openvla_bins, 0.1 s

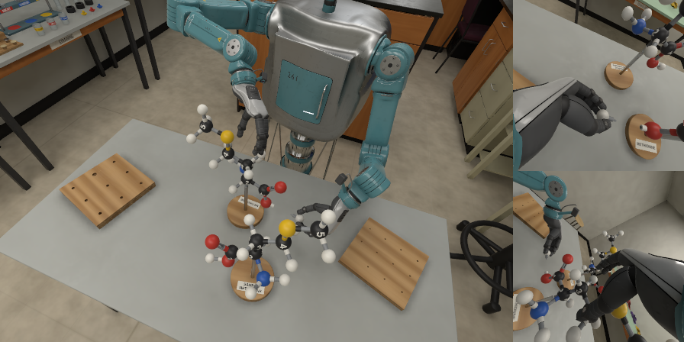R -20 -78 689, -22 86 46, 48 50 -72, 88, tips 15 -5 124, 24 98 126, 6 98 125. L 133 141 781, -80 6 59, 2 -99 12, 19, tips 15 -29 124, 24 -62 126, 7 -63 126. Base. Camera 779, 5 -64 -77

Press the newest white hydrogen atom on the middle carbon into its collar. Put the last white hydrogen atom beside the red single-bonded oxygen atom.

128 125 129 126 117 127 234 128 128 128 128 128 128 128 128 128 119 124 130 135 123 128 11 128 128 128 128 128 128 128 128 128 128 128 128
